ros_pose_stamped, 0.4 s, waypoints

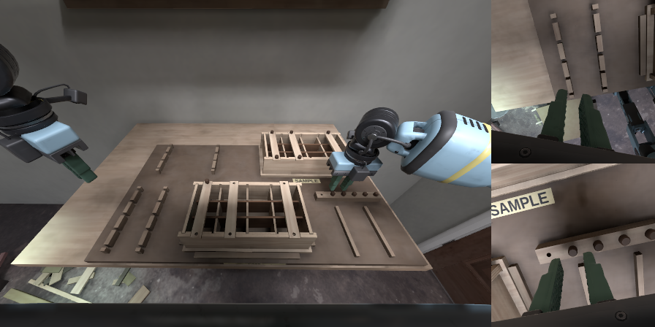R 476 -285 965, 0 0 -100, -1 -100 0, 25. L 399 344 1107, 0 0 -100, -42 -91 0, 16. Base. Head 0 45. Camera 168 0 1370, 71 0 -71, 0 -100 0
right_pose: {position: {x: 0.4762, y: -0.2849, z: 0.9649}, orientation: {x: 1.000, y: -0.005, z: 0.000, w: 0.000}}
right_gripper: {position: 0.0252}
left_pose: {position: {x: 0.3986, y: 0.3435, z: 1.1074}, orientation: {x: -0.977, y: 0.215, z: 0.002, w: 0.002}}
left_gripper: {position: 0.0159}
base: {forward: 0.0000, left: 0.0000, turn_left: 0.000}
head: {pan: 0.001, tilt: 0.784}

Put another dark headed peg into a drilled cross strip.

right_pose: {position: {x: 0.4771, y: -0.2845, z: 0.9320}, orientation: {x: 1.000, y: -0.005, z: 0.001, w: 0.005}}
left_pose: {position: {x: 0.3986, y: 0.3436, z: 1.1075}, orientation: {x: -0.977, y: 0.215, z: 0.002, w: 0.002}}
base: {forward: 0.0002, left: 0.0000, turn_left: 0.000}
head: {pan: 0.004, tilt: 0.782}
